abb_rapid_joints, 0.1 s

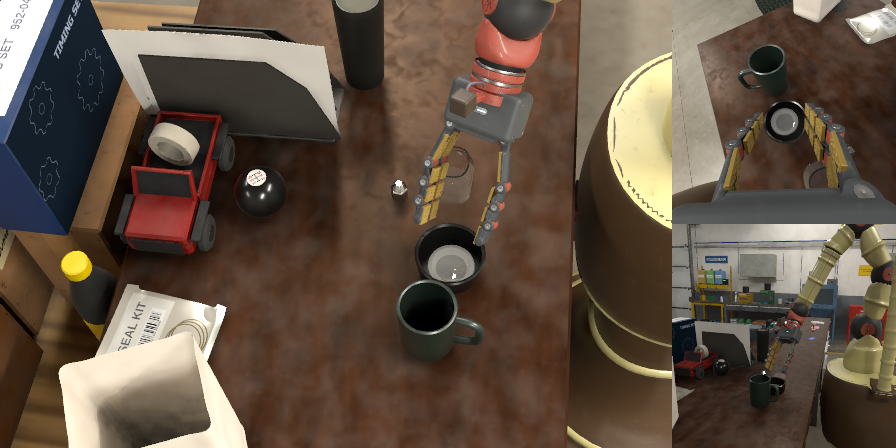R joints -2 -14 36 132 77 39 50, 374 184 95, 19 62 -76, 91 -40 -9, 68. Torso joints 266. Camera 341 805 1149, 15 -49 -86, -98 -15 -9
MoveAbsJ [-1.8,-14.0,35.5,132.0,76.9,39.4,49.8], vmax, fine, tool0;
g_MoveTo 68.1;
Set_torso [265.7];

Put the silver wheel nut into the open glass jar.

MoveAbsJ [-2.8,-11.3,28.0,133.0,67.8,33.3,63.9], vmax, fine, tool0;
g_MoveTo 38.1;
